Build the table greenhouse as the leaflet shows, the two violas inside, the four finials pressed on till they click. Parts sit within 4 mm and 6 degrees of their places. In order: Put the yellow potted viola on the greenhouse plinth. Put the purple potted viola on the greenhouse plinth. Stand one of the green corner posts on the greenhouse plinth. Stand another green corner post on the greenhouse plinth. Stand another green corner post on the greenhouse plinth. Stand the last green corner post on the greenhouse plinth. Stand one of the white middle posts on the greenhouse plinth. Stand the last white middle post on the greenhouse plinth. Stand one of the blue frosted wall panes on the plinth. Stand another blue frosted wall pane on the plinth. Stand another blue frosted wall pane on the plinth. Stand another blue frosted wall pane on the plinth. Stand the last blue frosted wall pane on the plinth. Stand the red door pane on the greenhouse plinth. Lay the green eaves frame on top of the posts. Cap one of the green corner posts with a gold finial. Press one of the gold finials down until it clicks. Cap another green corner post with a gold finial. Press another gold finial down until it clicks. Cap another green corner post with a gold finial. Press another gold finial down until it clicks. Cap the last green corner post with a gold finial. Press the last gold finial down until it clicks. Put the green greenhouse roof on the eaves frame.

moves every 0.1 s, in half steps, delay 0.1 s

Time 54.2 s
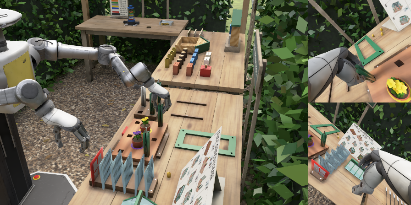C529 R426655458500600500599500486068t512509634i525593636m506593636r489593632e315607433 L505696587501600504403500524019t516468634i525433635m507433636r489439631e426647665

Lt501483495
Lt501483495
Lt501483495
L499498501t501483495
Lt501483495
Lt501483495
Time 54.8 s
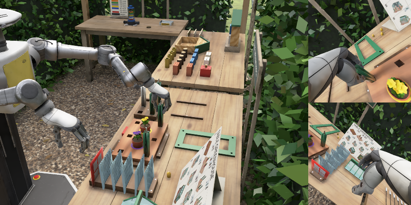C529 R426655457500600500599500486068t512509634i525593636m506593636r489593632e315607433 L505696587501600503403500524019t516468634i525433635m507433636r489439631e426647665

Lt501483495
Lt501486496i499506498m499508497
L498500504t500494499i499503500m500503499
L498502504500498500500t500501500i500499500m501500500
Lm500499500r500499500
L499502501r500498500
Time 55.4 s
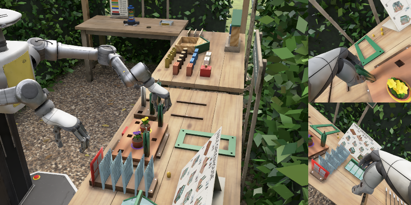C529 R426654458500600500599500486068t512509634i525593636m506593636r489593632e315607433 L505696587501600503403500523021t515470635i525432636m507432636r489439631e426647665

L499498501t500500499i500499500m500499500
Lt500502500i500497500m500498500r500497500
L499492501t499505500i500494500m500493500r500493500
L499488501t499508500i500491500m500491499r500488500
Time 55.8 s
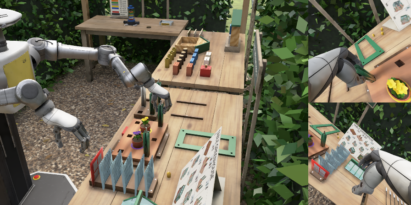C529 R426655458500600500599500486068t512509634i525593636m506593636r489593632e315607433 L505696587501600503403500523025t515471634i525430635m507430636r489436631e426648664

L497480503i500492500m500491500r500485500
L497472503m500495500
L499452501
L500434503
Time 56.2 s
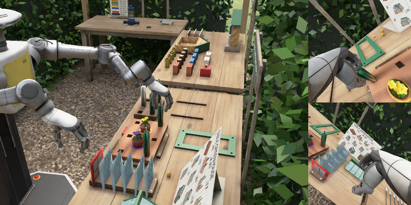C529 R426655458500600500599500486068t512509634i525593636m506593636r489593632e315607433 L505691587501600503403500523041t514478634i525421635m507420636r489420631e427645665

L495424510
L492426521
L483446553499502501500e490470546
L474466585e476476581
